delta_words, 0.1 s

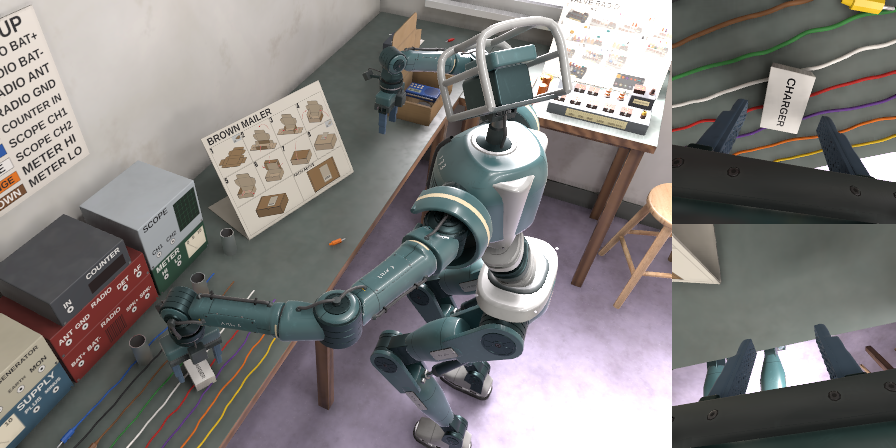R 153 937 1421, -1 100 1, 47 0 88, 64. L -298 1037 643, 0 100 0, 84 0 55, 75. Base. Camera 1083, 0 69 72, 100 0 0

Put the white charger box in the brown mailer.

R right 0 L down 16 tipaway 0 B500500500
